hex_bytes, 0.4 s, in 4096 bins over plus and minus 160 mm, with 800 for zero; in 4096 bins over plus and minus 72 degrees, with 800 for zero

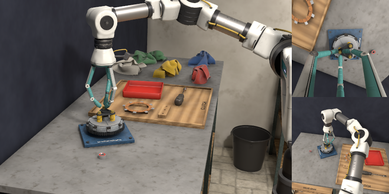R -135 499 1313, 0 100 0, -27 0 -96, 15, tips 0 -15 200, 12 7 200, -12 7 200. Base. Camera 609, 1 34 94, 100 -2 0

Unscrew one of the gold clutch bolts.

8017F9809802800852E95800800800800800800800800800800800800
